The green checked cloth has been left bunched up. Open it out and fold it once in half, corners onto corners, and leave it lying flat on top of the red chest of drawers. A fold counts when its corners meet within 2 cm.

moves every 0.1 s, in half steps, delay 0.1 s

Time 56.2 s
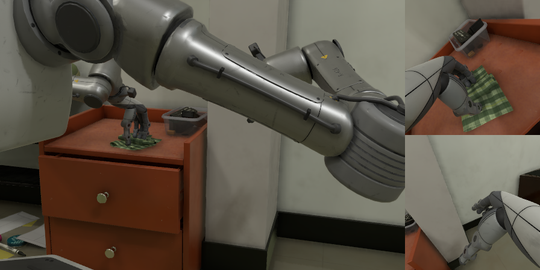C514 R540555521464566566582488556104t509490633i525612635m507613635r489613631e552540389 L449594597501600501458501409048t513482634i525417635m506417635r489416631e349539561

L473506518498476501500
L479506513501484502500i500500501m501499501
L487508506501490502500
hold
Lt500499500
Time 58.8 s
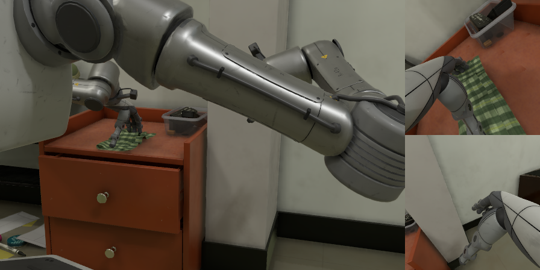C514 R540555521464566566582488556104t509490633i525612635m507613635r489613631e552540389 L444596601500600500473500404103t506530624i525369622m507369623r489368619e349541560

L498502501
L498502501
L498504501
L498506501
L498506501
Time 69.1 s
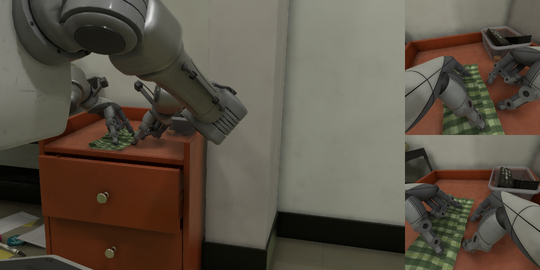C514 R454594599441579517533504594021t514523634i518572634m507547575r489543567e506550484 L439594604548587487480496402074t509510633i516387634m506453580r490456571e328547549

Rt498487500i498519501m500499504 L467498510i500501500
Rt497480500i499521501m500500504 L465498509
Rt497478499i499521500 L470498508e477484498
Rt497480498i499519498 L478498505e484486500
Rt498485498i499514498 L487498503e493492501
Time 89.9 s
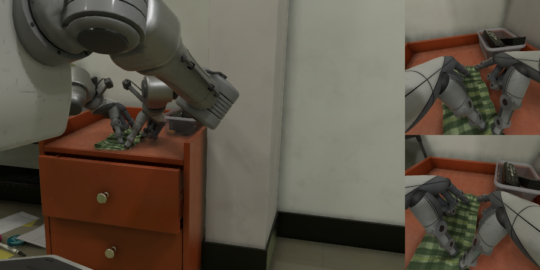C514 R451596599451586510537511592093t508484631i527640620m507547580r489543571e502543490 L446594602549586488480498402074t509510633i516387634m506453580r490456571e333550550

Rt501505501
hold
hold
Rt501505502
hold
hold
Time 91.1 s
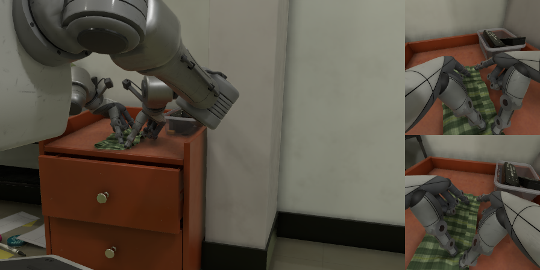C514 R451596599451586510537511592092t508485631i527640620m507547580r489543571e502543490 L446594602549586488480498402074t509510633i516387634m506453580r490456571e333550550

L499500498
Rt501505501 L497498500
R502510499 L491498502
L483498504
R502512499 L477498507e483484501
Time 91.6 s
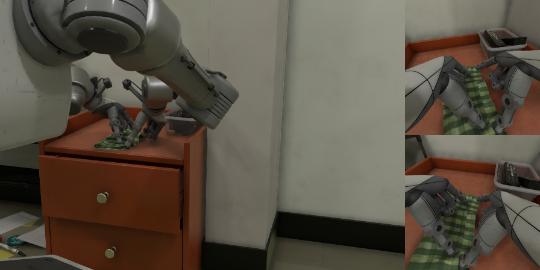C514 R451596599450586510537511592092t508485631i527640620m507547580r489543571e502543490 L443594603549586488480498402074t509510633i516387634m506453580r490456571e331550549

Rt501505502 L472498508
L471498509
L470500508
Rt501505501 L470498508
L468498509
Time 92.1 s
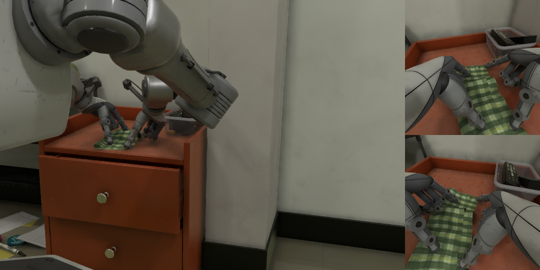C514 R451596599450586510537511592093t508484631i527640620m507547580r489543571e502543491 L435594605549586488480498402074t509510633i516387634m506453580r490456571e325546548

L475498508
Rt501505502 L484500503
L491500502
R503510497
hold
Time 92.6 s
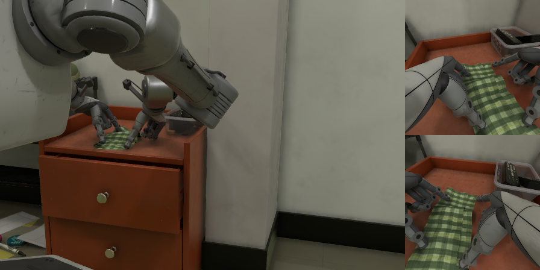C514 R451596599450586510537511592093t508485631i527640620m507547580r489543571e502543490 L431594607549586488480498402074t509510633i516387634m506453580r490456571e322544548

Rt501505501
Rt501505501
hold
Rt501505502
hold
hold
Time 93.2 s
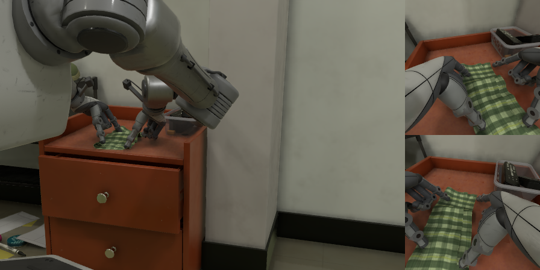C514 R451596599450586510537511592093t508485631i527640620m507547580r489543571e502543490 L431594607549586488480498402074t509510633i516387634m506453580r490456571e322544548

Rt501505501
hold
hold
Rt501505502
hold
hold
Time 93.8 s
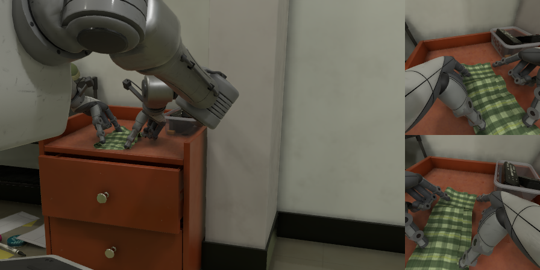C514 R451596599450586510537511592093t508485631i527640620m507547580r489543571e502543490 L431594607549586488480498402074t509510633i516387634m506453580r490456571e322544548

Rt501505501
hold
hold
Rt501505502
hold
hold
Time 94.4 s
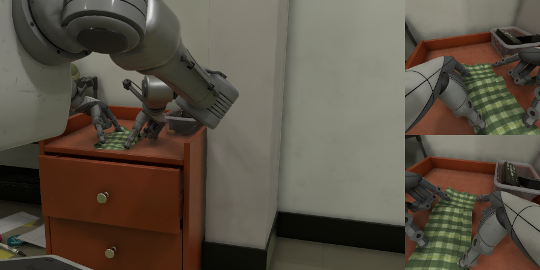C514 R451596599450586510537511592093t508485631i527640620m507547580r489543571e502543490 L431594607549586488480498402074t509510633i516387634m506453580r490456571e322544548

Rt501505501
hold
hold
Rt501505502
hold
hold
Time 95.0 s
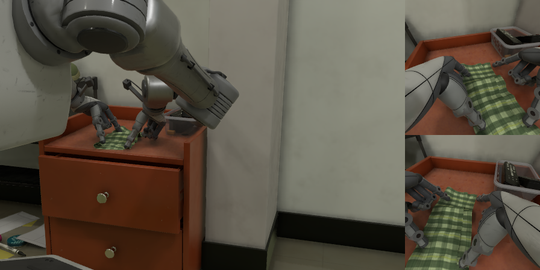C514 R451596599450586510537511592093t508485631i527640620m507547580r489543571e502543490 L431594607549586488480498402074t509510633i516387634m506453580r490456571e322544548

Rt501505501
hold
hold
Rt501505502
hold
hold
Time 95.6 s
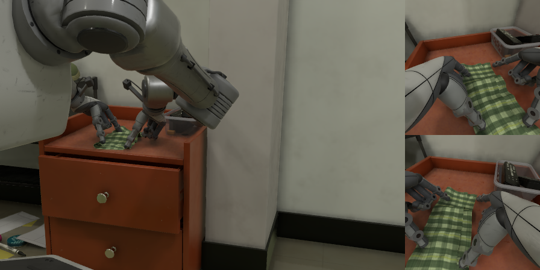C514 R451596599450586510537511592093t508485631i527640620m507547580r489543571e502543490 L431594607549586488480498402074t509510633i516387634m506453580r490456571e322544548

Rt501505501
hold
hold
Rt501505502
hold
hold
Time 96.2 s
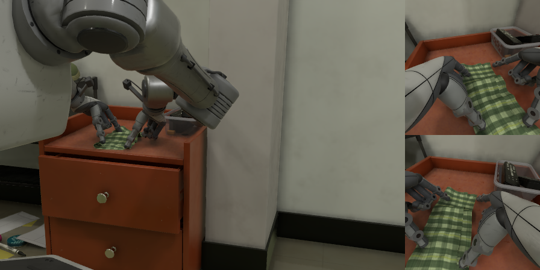C514 R451596599450586510537511592093t508485631i527640620m507547580r489543571e502543490 L431594607549586488480498402074t509510633i516387634m506453580r490456571e322544548

Rt501505501
hold
hold
Rt501505502
hold
hold
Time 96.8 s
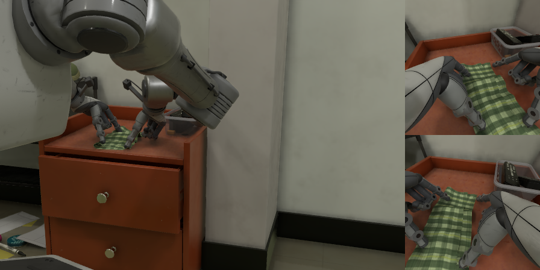C514 R451596599450586510537511592093t508484631i527640620m507547580r489543571e502543490 L431594607549586488480498402074t509510633i516387634m506453580r490456571e322544548

hold
Rt501505501
hold
hold
Rt501505502
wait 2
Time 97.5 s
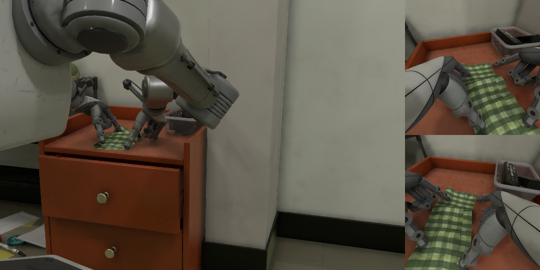C514 R451596599450586510537511592093t508485631i527640620m507547580r489543571e502543490 L431594607549586488480498402074t509510633i516387634m506453580r490456571e322544548

Rt501505501
hold
hold
Rt501505502
hold
hold
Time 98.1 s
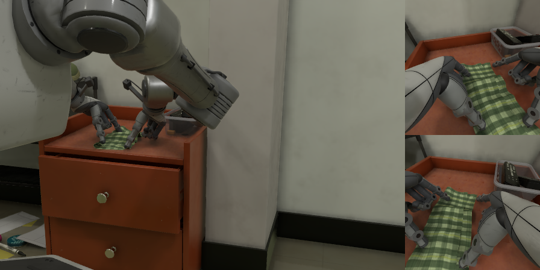C514 R451596599450586510537511592093t508484631i527640620m507547580r489543571e502543490 L431594607549586488480498402074t509510633i516387634m506453580r490456571e322544548

Rt501505501
hold
hold
Rt501505502
hold
hold
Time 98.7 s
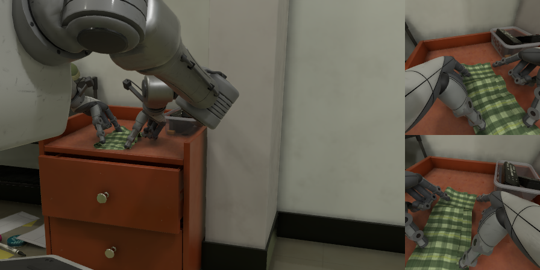C514 R451596599450586510537511592093t508484631i527640620m507547580r489543571e502543490 L431594607549586488480498402074t509510633i516387634m506453580r490456571e322544548

hold
Rt501505501
Rt501509503i492483511 Lt501496501i500507502
R502506499t502514503i489467516 L500496497t501492501i500511502
R502498499t501509503i491467513 L500490497t501490501i500513501
R500486497i493470509 L500478500t502490500i500511500
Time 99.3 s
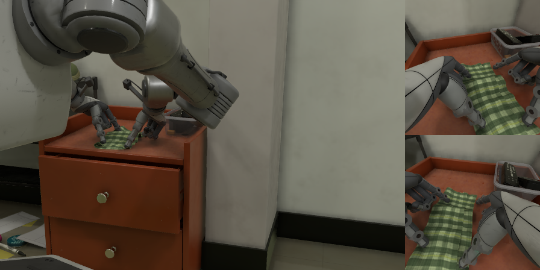C514 R452595599451586511537509592079t509491633i522626629m507547580r489543571e503543490 L431593606549586488480498402063t510504634i516397636m506453580r490456571e321543548

R500472494i495477505e506496500 L501466502t502490500i500510500
R496460493499498498500i497483502 L503462503501502504500t501491500i500510500
R496456493499496496500i500490500 L507464505502506506500t501491500i500510500
R495470488498492488500i500490500 L512476514506512510500t502490500i500510500
R493484482499488483500i500490500 L517486523507518515500t501491500i500510500
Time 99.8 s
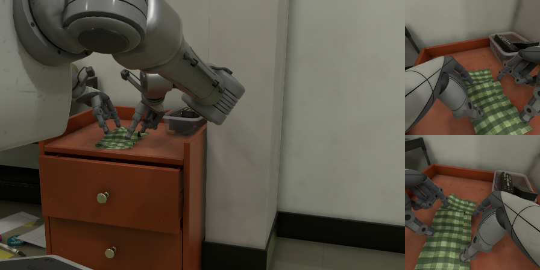C514 R451587598454588511536507593061t509493634i516594635m507547580r489543571e506539491 L432585608546588488477499403039t512489634i516414636m506453580r490456571e323537552

R492490478500486482500i500489500 L519492526509520516500t501491500i500506500
R492492478500486482500i500489500 L522492526510520518500t501492500i500506500
R490492479499486480500i500489500 L522494526510520518500t501492500i500505500
R490494479499488480500t500511502i501492499m500500499 L522494526510520518500t500495499i501511498
R490494479499488480500t501530501i503478494m500500497r500500497 L522494526510522518500t501479494i503525492m500500497r500500497
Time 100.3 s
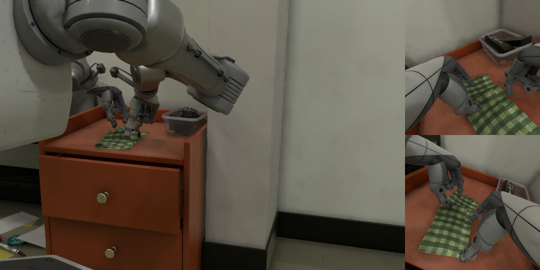C514 R449585593470595506525502597052t509494634i516577636m507547580r489543571e507535492 L437585615528595488459501409020t514475634i517425636m507453580r490456571e333530560

R490494479499486480500t500501499i500499500m500500501r500500501 L522494526510522518500t500499500i499499500m501500500r499500500e545474525
R489494478499486480500t499493498m500500502r500500501 L522494526510520518500t499499500i499497501m500500501r500500501e546474524
R492494478499486480500t499492498 L521494524510520518500t498508502i498487503
R490494479499488480500t501504499 L519494523510518518500t499504501
R493494482500490484500t501509500 L517494520507516515500
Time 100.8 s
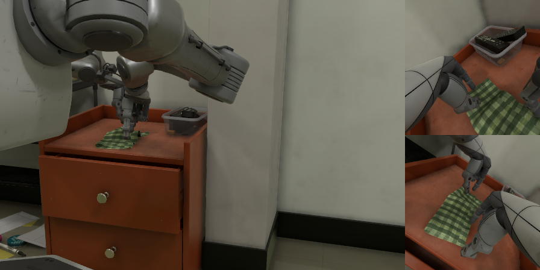C514 R447585586490599502512499599040t511504634i517574635m507547580r489543571e508530494 L443584624508599494440500420015t515472634i516428635m507453580r490456571e345524565

R495496488499492490500t501510500 L512496511505510509500
R496496493t502510500 L507498505504506505500
R496498495499498498500t502510500e493506501 L501496502
Rt502511500
R502498499t502511500
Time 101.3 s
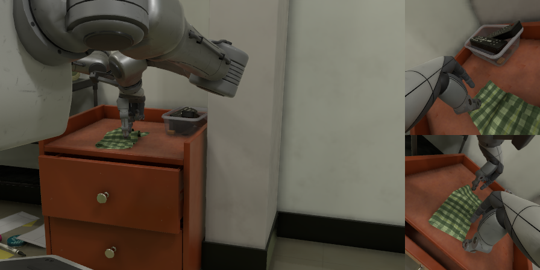C514 R447584585495600501507499600026t513518634i517574635m507547580r489543571e507529494 L444583626503600496435499424017t515473634i516426635m507453580r490456571e348522566

Rt500512498i501486497m500500498r500500499
Rt502525493i504472490m500500496r500500497
Rt500499501i499504501m500500501r500500501
Rt499493503m500500502 L503498497
R500502500t498489503r500500502 L506502495
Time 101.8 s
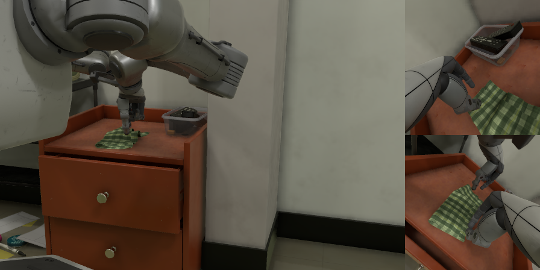C514 R447584585495600501508499600005t516534633i518564634m507547579r489543571e507529494 L444584626503600496435499424017t515473634i516426635m507453580r490456571e348523566

R501506502 L512508490
R501512504499500498500i500501500 L520514483501500502500
R501514504 L526516481503502500500
R501514504 L526516481503502500500
R501516504500500497500 L524518482
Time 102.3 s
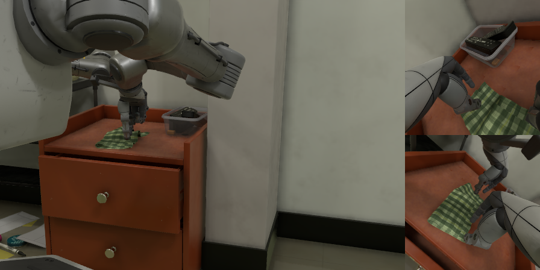C514 R447587586496600500508500600017t515527634i516574636m507547580r489543572e505530495 L449587623503600497435500424017t515473634i516426635m507453580r490456571e351526566

R501516504 L520518483501502502500
R500514503 L512516490
R500514500 L506516495
R502514499 L500514497
R502512499 L500514497
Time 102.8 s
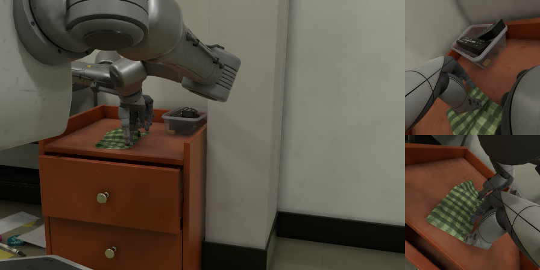C514 R447592587497600500507500600017t515527634i516574636m507547580r489543572e503532495 L453592620502600497434499425017t515473634i516426635m507453580r490456571e354530565

R500510497 L502510499
R500506497 L502506499
hold
Li500499501
Lt500499500
hold
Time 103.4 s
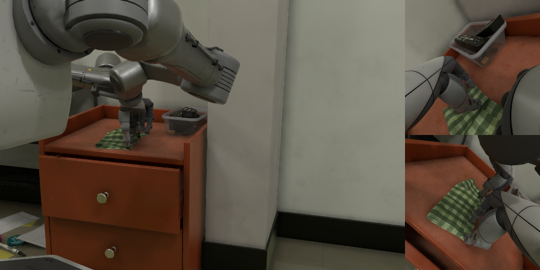C514 R447594587497600501508500600017t515527634i516574636m507547580r489543572e503532495 L453594620502600498434500425017t515473634i516427635m507453580r490456571e355531565

Ri500499500 Li500499500
Rt501503500i500496500 Lt501497500i500503500
R500504500500500500500t501505500i500495500 L499504496502500499500t501495500i500505500
Ri500494500
R500504497500500500500t500504500i500494499 Lt500496500i500505500
Rt501503500i501493499 L500506497t500497500i500505500
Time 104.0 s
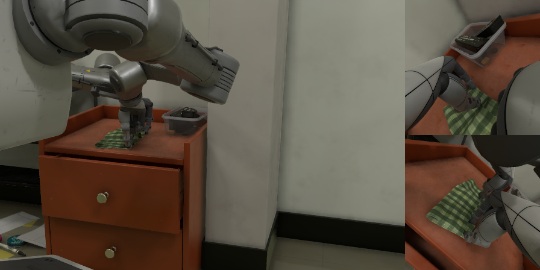C514 R447594588497600501507499600009t516532634i516569636m507547580r489543572e503532495 L453594620503600499434501425010t515468634i516432636m507453580r490456571e354531565

R502504499t501503500i501494500 Lt500497500i500505500
Rt500503500 L499506496t501497500i501506500
Rt500503500i500496500 Lt501496500i501506500
Rt500503500i500495500 Li501506500
R502506499t500504500i500495500 L499508496t501497500i501507499
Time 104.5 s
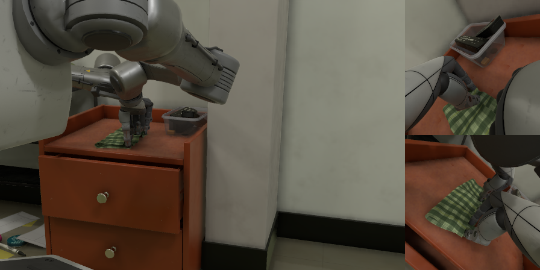C514 R447594588497600501507499600002t516537634i517562636m507547580r489543572e503532495 L453594620503600499434501425001t516463634i517439636m507453580r490456571e354531565

Ri501494500 L498508494t501497500i501507499
R502504499t501504500i501493499 Lt501497501i501506499
Rt500504500i501492498 Lt501497501i501505499
Rt501504500i501494498 Lt501496500
R499504498t501504500 Lt500498499i500502499
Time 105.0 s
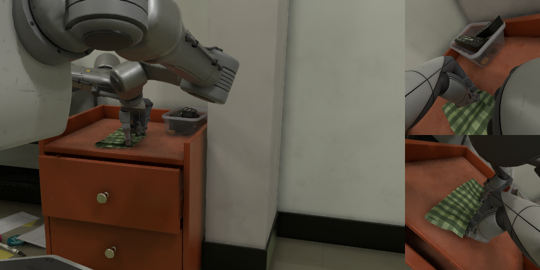C514 R448594588497600501507499600000t517541634i518557636m507547580r489543572e503532495 L453594619503600499434501425000t517460635i518444636m507453580r490456571e354531565

Rt501509497i502490496m500500499r500500499 Lt502482494i503518493m500500498r500500498
Rt503524490i505474489m500500497r500500497 Lt504468485i506532483m500500496r500500497
Rt505537481i508462478m500500496r500500497 Lt506458478i509540474r500500497
R500504497t505539479i509460476r500500497 Lt506458478m500500497r500500497
Rt506540478i509460475m500500497r500500497 Lt506459478m500500497r500500497
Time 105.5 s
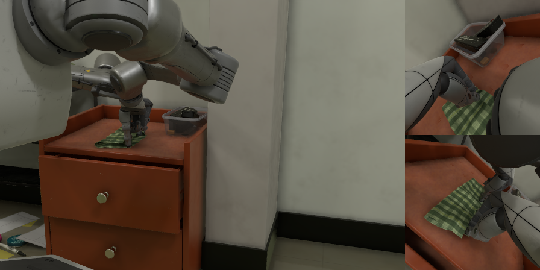C514 R447594588497600501507499600000t517542634i518555636m507547576r489543568e503532495 L453594619503600498434501425000t517459634i518445636m507453576r490456568e354531565

Rt506540478m500500497r500500497 Lt506460478m500500497r500500497
Rt505539478m500500497r500500497 Lt505460478i509541474m500500497r500500497
Rt505539478m500500497r500501497 Lt505460479m500500497r500499497
Rt505539479m500500497r500501497 Lt505460479m500500497r500499497
Rt505540479m500500497r500501497 Lt505460479m500500497
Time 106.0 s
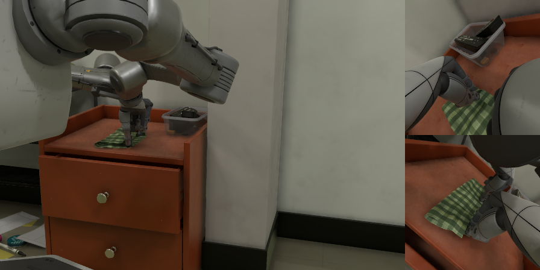C514 R447594588497600501507499600000t517542634i518555636m507547571r489544563e503532495 L453594619503600498434501425000t517459634i518445636m507453571r490455563e354531565

Rt505540479m500500497 Lt505460479m500499497r499499498
Rt505540479m500501498r500501498 Lt505460479
Rt505540479m500501498 Lt505460479r500499499
Rt505540479m500501499r500502499 Lt505460479r500499499
Rt505540479 Lt505460479
Rt505540479 Lt505460478
Rt505540479 Lt505460478
Rt505540479 Lt505460479
Rt505540479 Lt505460479
Rt505540479 Lt505460479
Rt505540479 Lt505460479
Rt505540479 Lt505460479
Rt505540479 Lt505460479
Rt505540479 Lt505460479
Rt505540479 Lt505460479
Rt505540479 Lt505460479
Rt505540479 Lt505460479
Rt505540479 Lt505460479
Rt505540479 Lt505460479
Rt505540479 Lt505460479
Rt505540479 Lt505460479
Rt505540479 Lt505460479
Rt505540479 Lt505460479
Rt505540479 Lt505460479
Rt505540479 Lt505460479
Rt505540479 Lt505460479
Rt505540479 Lt505460479
Rt505540479 Lt505460478
Rt505540479 Lt505460478
Rt505540479 Lt505460479
Rt505540479 Lt505460479
Rt505540479 Lt505460478
Rt505540479 Lt505460478
Rt505540479 Lt505460478
R499502498t505540479 L499504498t505460479
R499496498t505540479 L497500497499500498500t505460479
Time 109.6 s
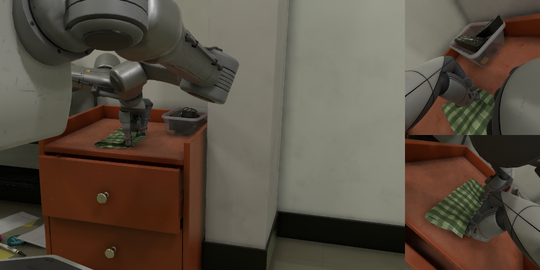C514 R447594588497600501507499600000t517542634i518555636m507548568r489547560e503532495 L453594619503600498434501425000t517458634i518445636m507452568r489454560e354531565

R497486500t505540479 L496488498497500497500t505460479
R494474500t505540478 L494476500496500495500t505460479
R494466500t506540478 L491466502496500495500t505460478
R493464501t506540478 L491464502495500494500t505460478
R487460503501502502500t506540478 L488460502495502494500t505460478
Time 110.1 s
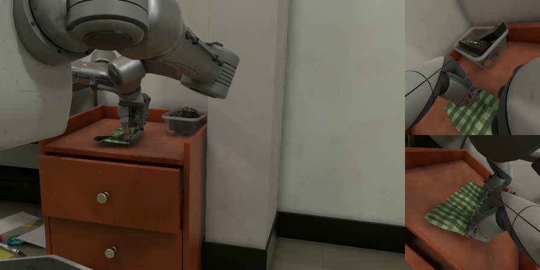C514 R446588588497600501507499600000t517542634i518555636m507548568r489547560e503529496 L451588620507600494434501425000t517458634i518445636m507452568r489454560e350528565

R481458506t506540478 L481456506492502494500t505460479
R475454508500504500500t506540478 L478452508491502492500t505460479
R471452509t506540478 L475450511492504491500t505460478
R469450510500504500500t506540478e469478519 L472452511492506491500t505460478
R468450512500506500500t506540478e465482517 L471452512492506491500t505460478
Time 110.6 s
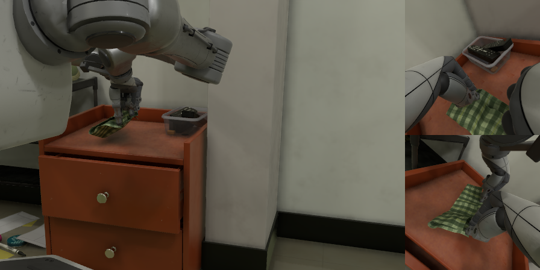C514 R439575591496600501511499599000t517542634i518555635m507548568r489547560e498522501 L445576622515598487432500427000t517458634i518445636m507452568r489454560e343520566

R464454513500506500500t506540478e460476518 L469454513492504494500t505460479
R461458513500504500500t506540478 L465456514492504494500t505460479
R456464514500504500500t506540478 L462462514495506494500t505460478
R455468515500506500500t506540478e447466519 L460468515495506494500t505460478
R458472512502506499500t506540478e452456517 L462472514495504497500t505460479
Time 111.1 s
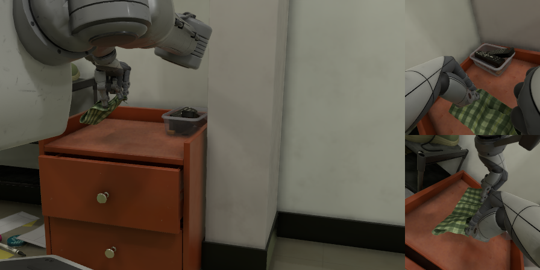C514 R428565595496600501516500599000t517542634i518555635m507548568r489547560e486513506 L435565626520596480428501430000t517458634i518444636m507452568r489454560e336513565

R465478511502504499500t506540478e458460512 L469476510495504497500t505460479
R478484505t506540478e468476509 L480484507t505460479
R491490502501502502500t506540478e487482503 L491494502t505460478
Rt506540478e496494501 Lt505460478
Rt506540478 L500498500t505460479
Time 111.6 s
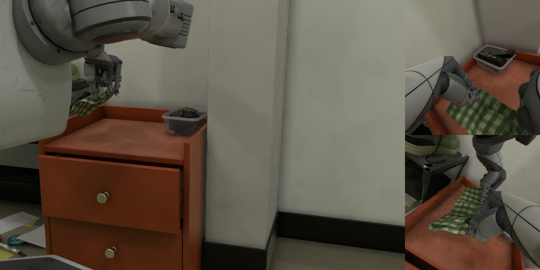C514 R422562598496600501518499598000t517542634i518555635m507548568r489547560e480506508 L431562628521595477427500432000t517458634i518444636m507452568r489454560e334511565

Rt506540478 Lt505460479
Rt506540478 L500496497t505460479i509541474
Rt506540478 Lt505460478
Rt506540478 Lt505460478
Rt506540478 Lt505460479
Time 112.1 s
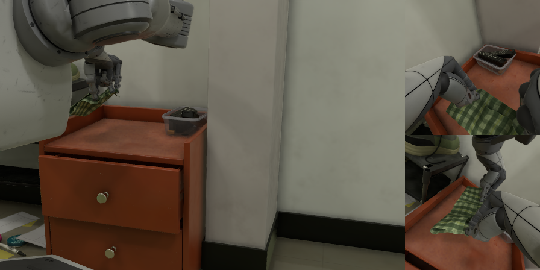C514 R422562597496600501518499598000t517542634i518555635m507548568r489547560e480506508 L430562628521595477427500432000t517458634i518444636m507452568r489454560e334511565

Rt506540478 Lt505460479
Rt506540478 Lt505460479
Rt506540478 Lt505460478
Rt506540478 Lt505460478
Rt506540478 Lt505460478
Rt506540478 Lt505460479
Rt506540478 Lt505460479
Rt506540478 Lt505460478
Rt506540478 Lt505460478
